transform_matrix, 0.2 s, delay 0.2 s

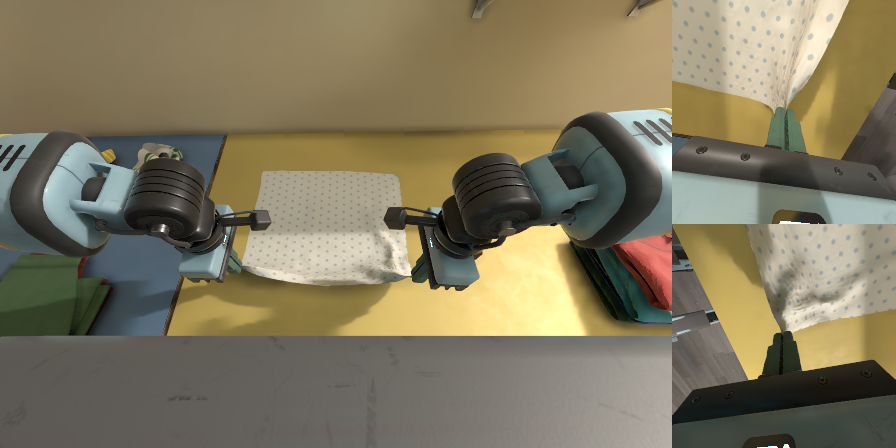R 350 -146 93, -4 11 -99, 100 -2 -5, 2. L 373 189 77, 3 -1 -100, -100 1 -3, 2. Base. Head 0 58. Camera 190 0 515, 53 0 -85, 0 -100 0
right matrix: 0.020 0.999 -0.044 0.350 0.994 -0.015 0.110 -0.146 0.109 -0.046 -0.993 0.093; gripper: 0.002
left matrix: -0.011 -1.000 0.027 0.373 -1.000 0.010 -0.012 0.189 0.012 -0.027 -1.000 0.077; gripper: 0.002
base: 0.000 0.000 0.000
head: 0.000 1.012

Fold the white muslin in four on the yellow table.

right matrix: 0.022 0.998 -0.057 0.384 0.996 -0.017 0.086 -0.146 0.085 -0.058 -0.995 0.112; gripper: 0.000
left matrix: -0.010 -1.000 0.013 0.406 -1.000 0.010 -0.013 0.188 0.012 -0.013 -1.000 0.101; gripper: 0.000
